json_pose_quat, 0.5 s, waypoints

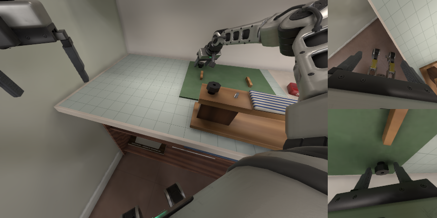R 624 -539 29, 55 -15 -82, 27 96 0, 62. L 393 91 204, 0 0 -100, 0 -100 0, 110. Base. Camera 112 -35 330, 62 -30 -72, -43 -90 0
{"right": {"position": [0.624, -0.539, 0.029], "rotation": [0.298, 0.129, 0.945, -0.040], "gripper": 0.062}, "left": {"position": [0.393, 0.091, 0.204], "rotation": [0.000, 1.000, 0.001, 0.001], "gripper": 0.110}, "base": [0.000, 0.000, 0.000]}

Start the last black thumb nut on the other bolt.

{"right": {"position": [0.624, -0.539, 0.030], "rotation": [0.297, 0.127, 0.946, -0.040], "gripper": 0.020}}
